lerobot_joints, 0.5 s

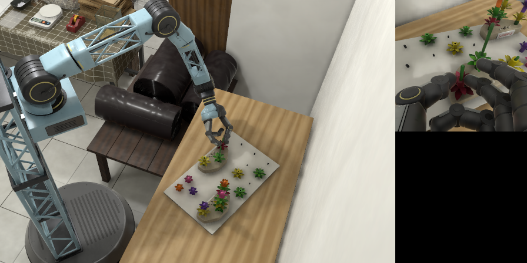R joints -1 72 -3 88 109 -59 65, 724 -246 942, -9 -83 -54, -100 9 2, 11, tips 0 -20 177, 30 32 178, 0 15 178, -30 -25 119. Torso joints 758. Base. Camera 29 -1176 2470, 32 53 -79, 88 -47 4
{"j1.pos": -0.9, "j2.pos": 72.1, "j3.pos": -2.9, "j4.pos": 87.7, "j5.pos": 109.3, "j6.pos": -58.9, "j7.pos": 64.9, "grip.pos": 7, "thumb_x.pos": 0.0, "thumb_y.pos": -20.0, "thumb_z.pos": 177.1, "index_x.pos": 30.3, "index_y.pos": 32.5, "index_z.pos": 178.3, "middle_x.pos": 0.0, "middle_y.pos": 14.6, "middle_z.pos": 178.1, "ring_x.pos": -30.3, "ring_y.pos": -25.4, "ring_z.pos": 119.3, "t1.pos": 757.6, "forward.pos": 0.0, "left.pos": 0.0, "turn_left.pos": 0.0}

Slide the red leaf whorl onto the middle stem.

{"j1.pos": -0.8, "j2.pos": 72.1, "j3.pos": -2.8, "j4.pos": 87.7, "j5.pos": 109.5, "j6.pos": -59.0, "j7.pos": 64.6, "grip.pos": 16, "thumb_x.pos": 0.0, "thumb_y.pos": -28.8, "thumb_z.pos": 175.5, "index_x.pos": 30.3, "index_y.pos": 32.6, "index_z.pos": 178.6, "middle_x.pos": 0.0, "middle_y.pos": 20.9, "middle_z.pos": 177.9, "ring_x.pos": -30.3, "ring_y.pos": -25.3, "ring_z.pos": 119.6, "t1.pos": 757.6, "forward.pos": 0.0, "left.pos": 0.0, "turn_left.pos": 0.0}
